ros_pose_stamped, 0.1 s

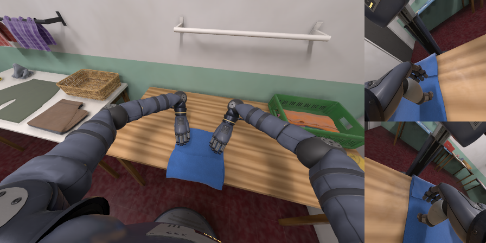R 485 -97 56, -10 3 -99, -94 31 10, 40, tips 15 19 124, 21 74 125, 4 74 125, -12 75 122, -28 77 109. L 486 127 55, -9 -2 -100, 95 31 -10, 40, tips 15 -19 125, 21 -74 126, 4 -74 125, -12 -75 122, -28 -77 109. Base. Head 14 48. Camera 127 19 617, 65 16 -74, 24 -97 0
right_pose: {position: {x: 0.4848, y: -0.0970, z: 0.0563}, orientation: {x: 0.585, y: -0.809, z: -0.039, w: 0.031}}
right_gripper: {position: 0.0397}
right_thumb: {thumb_x: 0.0149, thumb_y: 0.0194, thumb_z: 0.1242}
right_index: {index_x: 0.0210, index_y: 0.0742, index_z: 0.1255}
right_middle: {middle_x: 0.0038, middle_y: 0.0741, middle_z: 0.1252}
right_ring: {ring_x: -0.0125, ring_y: 0.0746, ring_z: 0.1215}
right_little: {little_x: -0.0278, little_y: 0.0766, little_z: 0.1094}
left_pose: {position: {x: 0.4856, y: 0.1268, z: 0.0551}, orientation: {x: -0.586, y: -0.809, z: 0.037, w: 0.030}}
left_gripper: {position: 0.0399}
left_thumb: {thumb_x: 0.0146, thumb_y: -0.0194, thumb_z: 0.1248}
left_index: {index_x: 0.0208, index_y: -0.0744, index_z: 0.1256}
left_middle: {middle_x: 0.0037, middle_y: -0.0741, middle_z: 0.1254}
left_ring: {ring_x: -0.0125, ring_y: -0.0747, ring_z: 0.1219}
left_little: {little_x: -0.0278, little_y: -0.0769, little_z: 0.1094}
base: {forward: 0.0000, left: 0.0000, turn_left: 0.000}
head: {pan: 0.243, tilt: 0.839}

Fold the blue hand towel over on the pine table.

right_pose: {position: {x: 0.4974, y: -0.0960, z: 0.0627}, orientation: {x: 0.529, y: -0.848, z: -0.034, w: 0.022}}
right_gripper: {position: 0.0419}
right_thumb: {thumb_x: 0.0150, thumb_y: 0.0191, thumb_z: 0.1242}
right_index: {index_x: 0.0210, index_y: 0.0751, index_z: 0.1255}
right_middle: {middle_x: 0.0038, middle_y: 0.0756, middle_z: 0.1252}
right_ring: {ring_x: -0.0125, ring_y: 0.0756, ring_z: 0.1215}
right_little: {little_x: -0.0278, little_y: 0.0775, little_z: 0.1094}
left_pose: {position: {x: 0.4969, y: 0.1262, z: 0.0613}, orientation: {x: -0.529, y: -0.847, z: 0.033, w: 0.022}}
left_gripper: {position: 0.0415}
left_thumb: {thumb_x: 0.0148, thumb_y: -0.0190, thumb_z: 0.1248}
left_index: {index_x: 0.0208, index_y: -0.0748, index_z: 0.1256}
left_middle: {middle_x: 0.0037, middle_y: -0.0747, middle_z: 0.1254}
left_ring: {ring_x: -0.0125, ring_y: -0.0748, ring_z: 0.1218}
left_little: {little_x: -0.0278, little_y: -0.0774, little_z: 0.1094}
base: {forward: -0.0002, left: 0.0000, turn_left: 0.000}
head: {pan: 0.240, tilt: 0.839}
